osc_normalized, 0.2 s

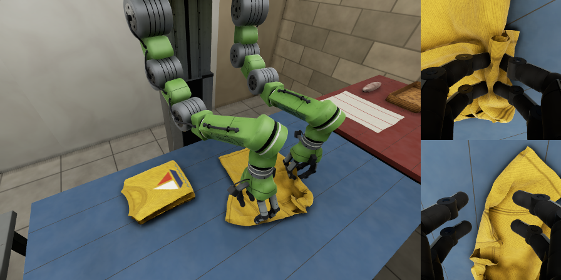R 597 -125 100, 14 0 -99, -99 1 -14, 46, tips 18 -31 147, 18 31 147, -18 31 147, -18 -31 146. L 555 114 64, -1 0 -100, 49 87 0, 0, tips 18 11 144, 18 -6 142, -18 -8 144, -18 9 144. Base. Camera 762 -388 612, -63 40 -67, 51 86 2

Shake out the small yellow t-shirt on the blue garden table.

[0.000, 0.000, 0.000, 0.000, 0.000, 0.000, 0.28, 0.000, 0.000, 0.000, 0.000, 0.000, 0.000, 0.000, 0.000, 0.000, 0.000, 0.000, 0.000, -0.014, -0.027, -0.080, -0.003, -0.004, 0.026, 1.00, 0.000, 0.000, 0.000, 0.000, 0.000, 0.000, 0.000, 0.000, 0.000, 0.000, 0.000, 0.000, 0.000, 0.000, 0.000]
